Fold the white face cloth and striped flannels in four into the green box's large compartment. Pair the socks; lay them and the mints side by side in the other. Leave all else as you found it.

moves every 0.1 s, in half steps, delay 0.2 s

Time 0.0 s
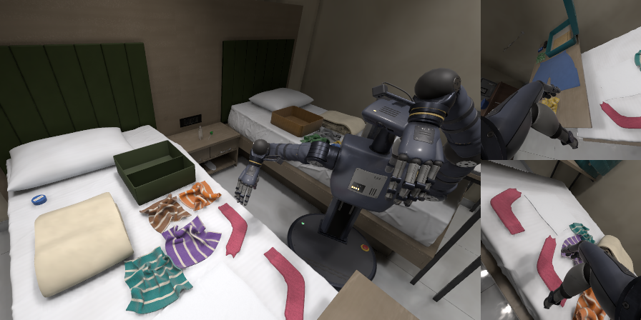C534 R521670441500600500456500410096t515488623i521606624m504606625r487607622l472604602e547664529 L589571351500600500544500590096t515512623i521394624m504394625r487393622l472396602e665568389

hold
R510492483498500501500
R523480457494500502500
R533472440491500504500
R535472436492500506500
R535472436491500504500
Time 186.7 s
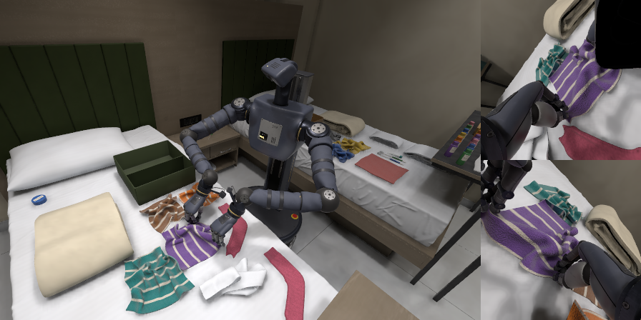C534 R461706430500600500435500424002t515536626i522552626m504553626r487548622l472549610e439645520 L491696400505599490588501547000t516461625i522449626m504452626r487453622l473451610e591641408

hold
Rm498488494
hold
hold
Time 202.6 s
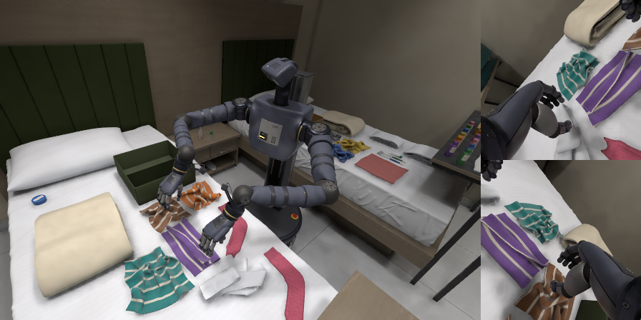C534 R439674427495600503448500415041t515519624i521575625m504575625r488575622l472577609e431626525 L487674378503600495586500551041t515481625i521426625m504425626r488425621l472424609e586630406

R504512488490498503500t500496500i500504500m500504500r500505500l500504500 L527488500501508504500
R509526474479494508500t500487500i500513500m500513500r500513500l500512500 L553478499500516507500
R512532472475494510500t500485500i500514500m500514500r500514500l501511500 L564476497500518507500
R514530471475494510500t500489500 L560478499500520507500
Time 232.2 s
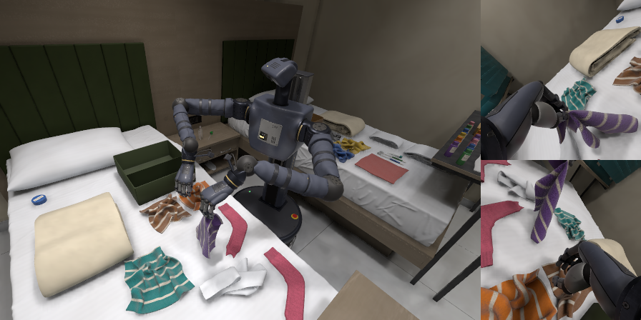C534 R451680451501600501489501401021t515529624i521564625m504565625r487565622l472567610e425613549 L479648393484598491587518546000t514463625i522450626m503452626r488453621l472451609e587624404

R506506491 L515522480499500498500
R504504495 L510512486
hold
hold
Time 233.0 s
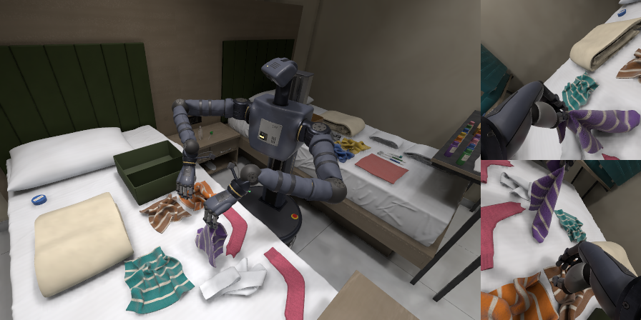C534 R453681449500600500491500400021t515529624i521564625m504565625r487565622l472567610e425614546 L483654388485598491587517546000t514463625i522450626m503452626r488453621l472451609e591626404

hold
hold
hold
hold
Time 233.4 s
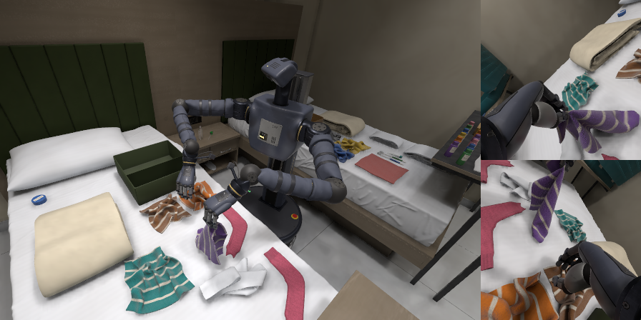C534 R453681449500600500491500400021t515529624i521564625m504565625r487565622l472567610e425614546 L483654388485598491587517546000t514463625i522450626m503452626r488453621l472451609e591626404

hold
hold
hold
hold
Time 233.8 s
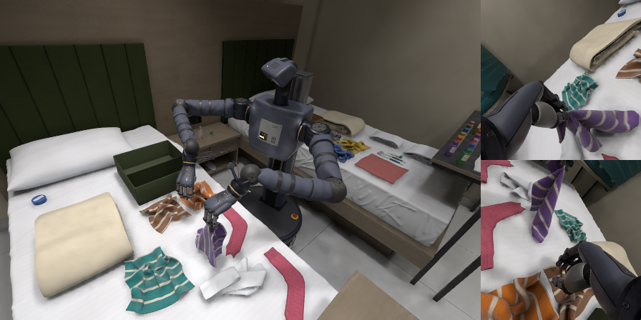C534 R453681449500600500491500400021t515529624i521564625m504565625r487565622l472567610e425614546 L483654388485598491587517546000t514463625i522450626m503452626r488453621l472451609e591626404

hold
hold
hold
hold
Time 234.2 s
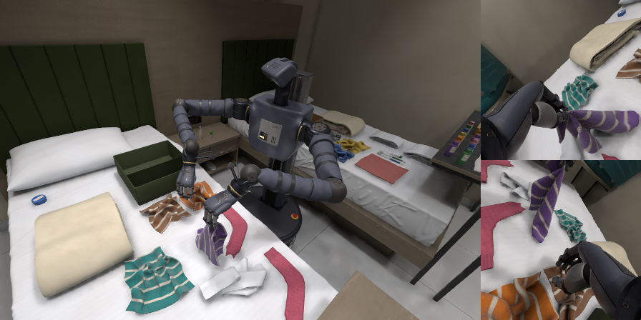C534 R453681449500600500491500400021t515529624i521564625m504565625r487565622l472567610e425614546 L483654388485598491587517546000t514463625i522450626m503452626r488453621l472451609e591626404

hold
hold
hold
hold
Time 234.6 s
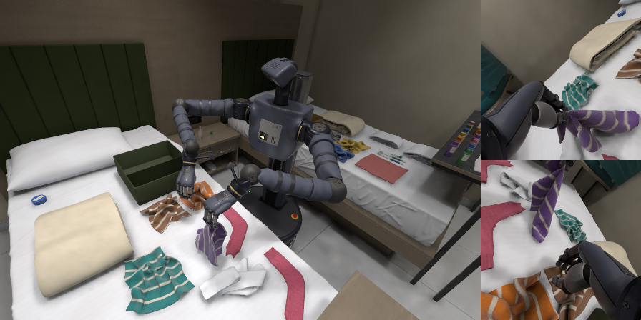C534 R453681449500600500491500400021t515529624i521564625m504565625r487565622l472567610e425614546 L483654388485598491587517546000t514463625i522450626m503452626r488453621l472451609e591626404

hold
hold
hold
hold
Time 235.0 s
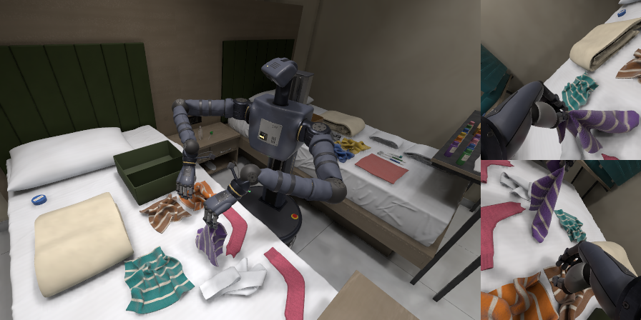C534 R453681449500600500491500400021t515529624i521564625m504565625r487565622l472567610e425614546 L483654388485598491587517546000t514463625i522450626m503452626r488453621l472451609e591626404

hold
hold
hold
hold
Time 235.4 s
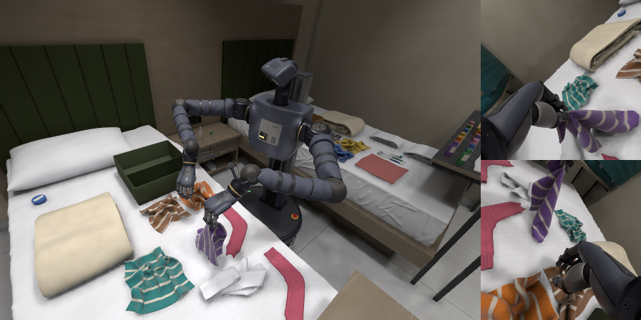C534 R453681449500600500491500400021t515529624i521564625m504565625r487565622l472567610e425614546 L483654388485598491587517546000t514463625i522450626m503452626r488453621l472451609e591626404

R513510481500504500500
R526520460500508500500
R529524450500510500500
R529524450500510500500
R530524452498512501500e516516440
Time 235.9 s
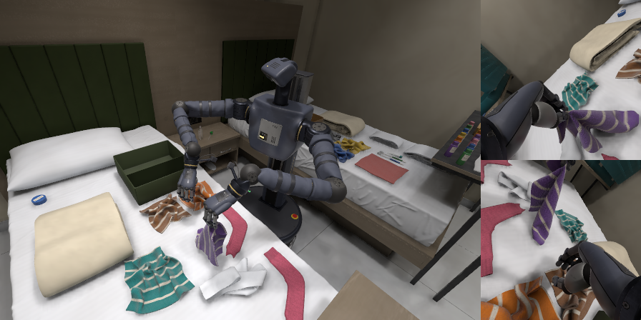C534 R455684445500600500488501401021t515529624i521564625m504565625r487565622l472567610e426616541 L483654388485598491587517546000t514463625i522450626m503452626r488453621l472451609e591626404

R530524452498512501500
R528524453500510500500
R530524452500510500500
R530524452498512501500
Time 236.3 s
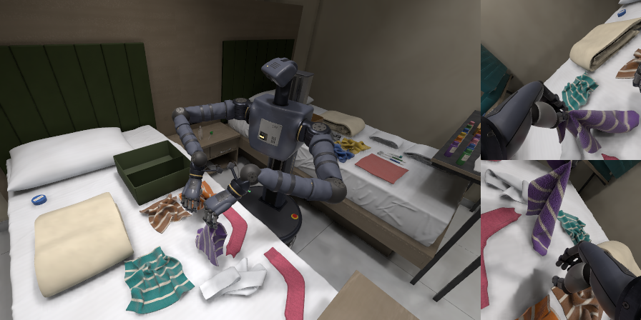C534 R461688436500600500481500402021t515529624i521564625m504565625r487565622l472567610e429620528 L483654388485598491587517546000t514463625i522450626m503452626r488453621l472451609e591626404

R527522454498510501500
R519522467500506500500
R512520479500504500500
R507518485e512506482
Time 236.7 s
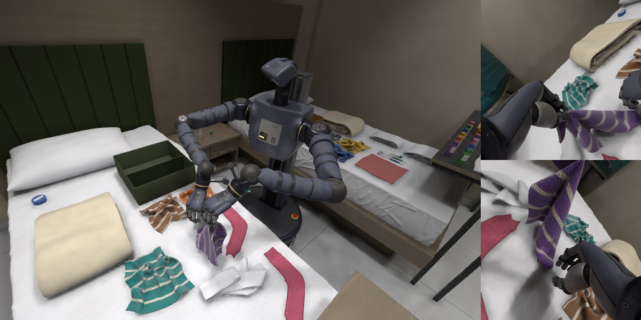C534 R467694425500600500473500404021t515529624i521564625m504565625r487565622l472567610e435625516 L483654388485598491587517546000t514463625i522450626m503452626r488453621l472451609e591626404

R507518485498502501500
R506518484498502501500
R507518485500504500500
R507518485
